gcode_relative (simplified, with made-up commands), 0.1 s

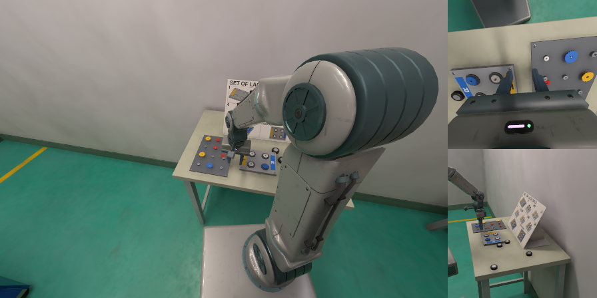R 405 82 54, 0 -1 -100, 23 97 -1, 41. Base. Camera 2 147 582, 67 -3 -74, -4 -100 0

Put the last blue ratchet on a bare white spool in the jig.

G91 G1 X1.4 Y23.0 Z-0.4
